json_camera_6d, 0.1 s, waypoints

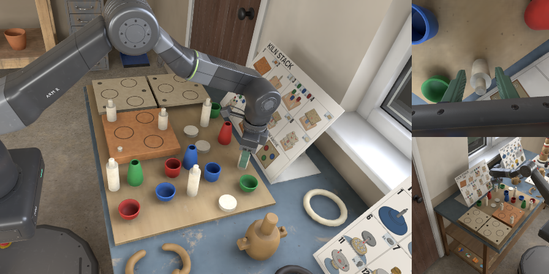R 118 62 966, -13 74 66, 26 -62 74, 46. Base. Camera 724, 13 -74 -66
{"arm": {"position": [0.118, 0.062, 0.966], "rotation": [-0.958, -0.265, 0.111, 0.257, -0.619, 0.743], "gripper": 0.046}, "base": [0.000, 0.000, 0.000]}

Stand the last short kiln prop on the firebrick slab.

{"arm": {"position": [0.118, 0.062, 0.966], "rotation": [-0.956, -0.269, 0.115, 0.263, -0.619, 0.740], "gripper": 0.024}, "base": [0.000, 0.000, 0.000]}
